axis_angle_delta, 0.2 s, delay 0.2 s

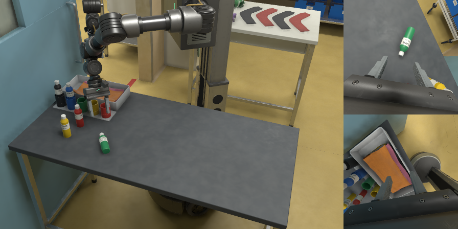R 494 -130 202, 0 0 -100, -81 -58 0, 46. L 540 247 121, -1 46 -89, 97 22 11, 66. Base. Camera 614 1632 1142, -23 -76 -61, -96 28 1

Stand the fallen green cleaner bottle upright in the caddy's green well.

right position: 0.0 0.0 0.0
left position: 0.2 4.1 -3.2; rotation: 0.68 0.43 -0.60 14.9
base: 0.0 0.0 0.0
